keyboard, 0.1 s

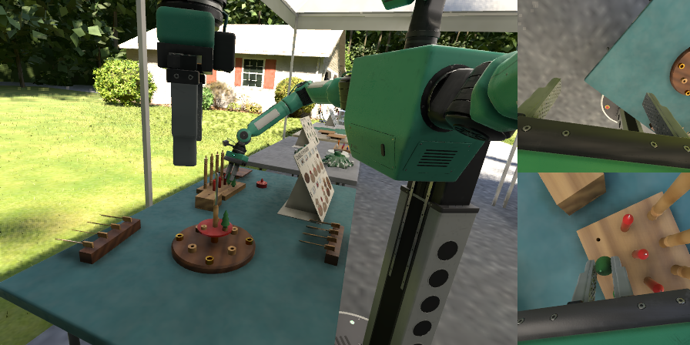R -106 427 1247, -26 90 -34, -79 1 62, 20. L -73 65 309, 0 100 0, -16 0 99, 110. Base. Camera 515, 2 30 95, 100 -8 0

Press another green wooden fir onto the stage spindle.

R> r6 s18 q1 x20
